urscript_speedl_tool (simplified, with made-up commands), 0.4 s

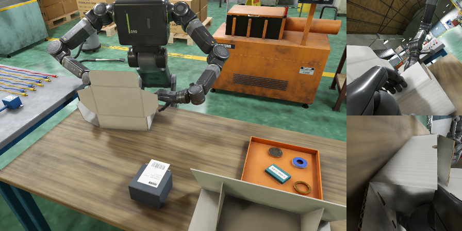R -361 755 1046, -10 71 -69, 99 0 -14, 0, tips 15 41 123, 21 54 125, 5 51 124, -12 49 121, -27 49 109. L -116 690 1045, -64 76 10, 75 65 -12, 53, tips 15 -12 124, 21 -81 126, 4 -79 125, -12 -83 122, -27 -83 109. Base. Camera 778, -2 59 81, 100 4 0

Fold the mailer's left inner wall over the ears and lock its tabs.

right: speedl(in_tool([0.000, 0.000, 0.000, 0.00, 0.00, 0.00]), a=5)
right: rq_move(255)
right: set_thumb([0.000, 0.000, 0.000])
right: set_index([0.000, 0.000, 0.000])
right: set_middle([0.000, -0.004, -0.002])
right: set_ring([0.000, 0.000, 0.000])
right: set_little([0.005, 0.001, 0.000])
left: speedl(in_tool([0.002, -0.050, 0.043, -0.28, 0.00, -0.01]), a=5)
left: rq_move(111)
left: set_thumb([0.000, 0.000, 0.000])
left: set_index([0.000, 0.000, 0.000])
left: set_middle([0.000, -0.002, 0.001])
left: set_ring([0.000, 0.000, 0.000])
left: set_little([0.000, 0.000, 0.000])
set_base([0.000, 0.000, 0.000])
